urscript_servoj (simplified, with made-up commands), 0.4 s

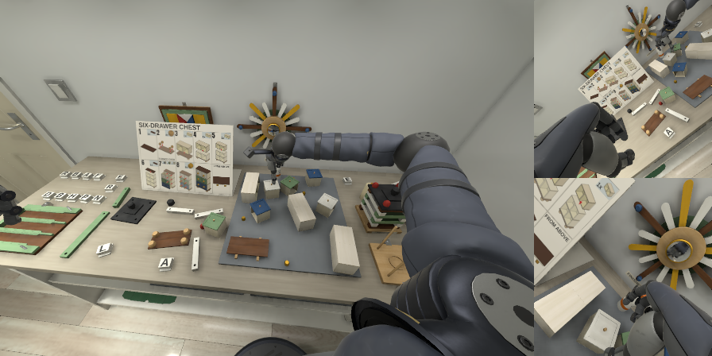R joints 90 55 -98 102 52 -68 73, 607 -287 125, 1 -1 -100, 96 -28 1, 48, tips 15 4 124, 15 90 125, 6 43 77, -10 40 66, -21 39 59. L joints 133 74 -98 122 108 -76 17, 419 247 366, 1 0 -100, -82 57 -1, 6, tips 15 -32 124, 16 -62 125, 6 -44 74, -10 -40 66, -21 -39 60. Torso joints 704. Base. Head -26 42. Camera 126 -36 583, 67 -32 -66, -43 -90 0
right: servoj([1.5685, 0.9514, -1.7080, 1.7762, 0.9049, -1.1905, 1.2730])
right: rq_move(127)
right: set_thumb([0.015, 0.004, 0.124])
right: set_index([0.015, 0.090, 0.125])
right: set_middle([0.006, 0.043, 0.077])
right: set_ring([-0.010, 0.040, 0.066])
right: set_little([-0.021, 0.039, 0.059])
left: servoj([2.3151, 1.2858, -1.7022, 2.1243, 1.8803, -1.3232, 0.2962])
left: rq_move(238)
left: set_thumb([0.015, -0.032, 0.124])
left: set_index([0.016, -0.062, 0.125])
left: set_middle([0.006, -0.044, 0.074])
left: set_ring([-0.010, -0.040, 0.066])
left: set_little([-0.021, -0.039, 0.060])
set_torso([0.704])
set_base([0.000, 0.000, 0.0000])
set_head([-0.4457, 0.7257])

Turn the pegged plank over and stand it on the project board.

right: rq_move(0)
right: set_thumb([0.015, -0.012, 0.123])
right: set_index([0.023, 0.106, 0.124])
right: set_middle([0.007, 0.103, 0.126])
right: set_ring([-0.010, 0.041, 0.065])
right: set_little([-0.021, 0.039, 0.060])
left: set_thumb([0.015, -0.031, 0.124])
left: set_index([0.015, -0.063, 0.125])
set_base([0.000, 0.000, -0.0001])
